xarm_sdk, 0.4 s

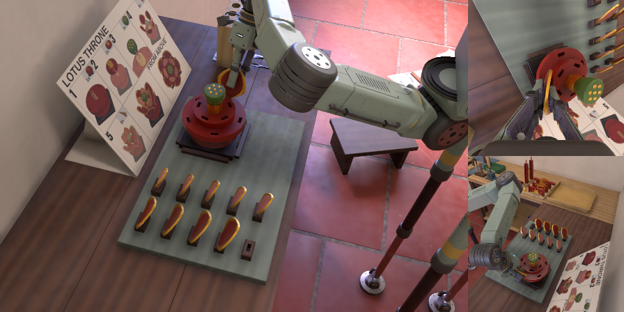R 687 -80 151, 14 40 -91, 29 86 42, 7. Base. Camera 486 836 971, 13 -63 -76, -97 -26 5
arm.set_servo_cartesian([686.9, -80.2, 151.5, 155.0, 0.1, 161.6])
arm.set_gripper_position(50)
base.move(0.0, 0.0, 0.0)

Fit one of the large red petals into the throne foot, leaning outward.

arm.set_servo_cartesian([686.9, -79.5, 137.1, 155.2, -0.1, 161.6])
arm.set_gripper_position(0)
base.move(-0.1, 0.1, 0.0)
